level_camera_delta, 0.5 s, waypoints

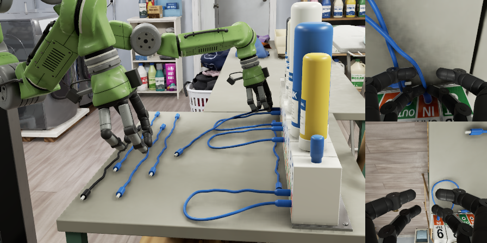R -97 293 811, 30 95 -5, 17 0 99, 26, tips 18 -21 130, 18 21 130, -18 16 147, -18 -16 147. L 252 429 1489, 28 96 -10, 35 0 94, 26, tips 18 21 131, 18 -21 130, -18 -8 143, -18 9 143. Base. Camera 463, -1 29 96, 100 4 0

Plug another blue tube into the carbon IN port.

R501501500500500500499t500501500i500500501m500500500r500500500 L508497497500500498499t500500500i500500500m500518492r500483491 B500500500
